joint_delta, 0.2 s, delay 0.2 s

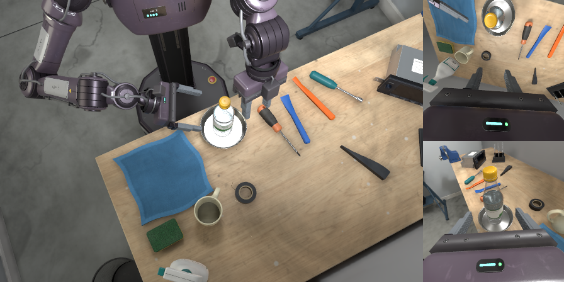R joints 30 41 -27 128 -65 -7 -114, 412 18 169, 21 86 -47, 97 -23 0, 99. L joints 166 19 -146 106 -44 48 -173, 503 147 322, 25 -4 -97, -31 94 -12, 50. Torso joints 726. Camera 784 -33 1053, -29 7 -95, 24 97 0

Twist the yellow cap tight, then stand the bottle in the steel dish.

R497515516509495519509500 L500499500499500500500500
